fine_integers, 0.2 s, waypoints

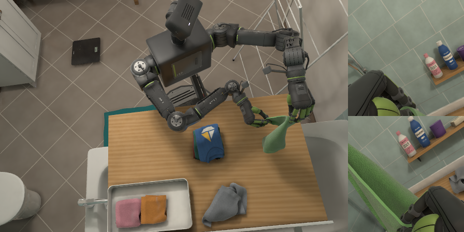R 534 197 1076, 63 72 -29, 75 -66 0, 0, tips 15 40 124, 21 50 126, 5 40 122, -12 47 122, -27 49 109. L 611 202 1274, 44 -21 -87, -85 22 -48, 0, tips 14 -41 125, 22 -53 126, 4 -50 126, -13 -47 122, -28 -49 109. Base. Camera 805 -252 2248, -38 6 -92, 41 90 -11
53416,19671,107588,-19943,-9094,-14808,0,1488,4010,12414,2129,4996,12555,455,3968,12193,-1240,4720,12167,-2734,4882,10930,61064,20241,127410,-17112,22638,-6570,0,1445,-4116,12523,2204,-5270,12639,388,-5035,12565,-1254,-4735,12203,-2777,-4896,10939,0,0,0

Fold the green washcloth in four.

53432,19678,107678,-19925,-9243,-14660,61,1996,7707,10324,1845,2747,11453,485,3623,11915,-1240,4729,12166,-2798,4882,10918,61063,20242,127411,-17054,22661,-6566,0,2040,-8256,10211,1819,-2636,11413,473,-3835,11926,-1254,-4728,12204,-2768,-4892,10939,8,20,7
